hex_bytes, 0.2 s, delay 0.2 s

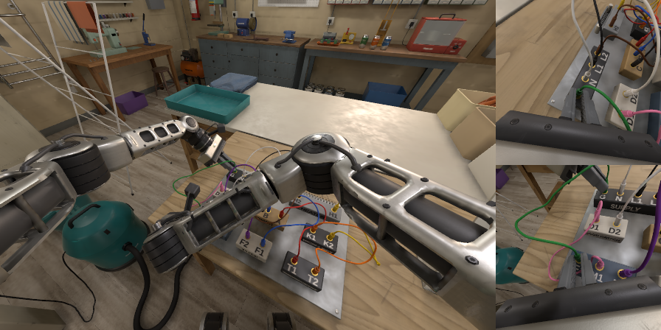R -138 438 244, -4 72 69, 100 0 5, 11. L -58 437 429, 67 73 -14, -21 0 -98, 11. Base. Head 0 45. Camera 1293, 0 70 71, 100 0 0

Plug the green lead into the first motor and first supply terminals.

8438017AB80D8007FBC438487FF7AF7F48057F5C458047FF800800800
